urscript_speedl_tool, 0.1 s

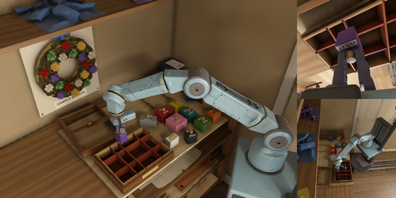R -131 851 892, 1 100 1, 87 -1 48, 14. Camera 1015, 0 60 80, 100 0 0

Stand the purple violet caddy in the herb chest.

speedl(in_tool([0.004, -0.040, 0.087, 0.07, 0.01, 0.01]), a=5)
rq_move(255)
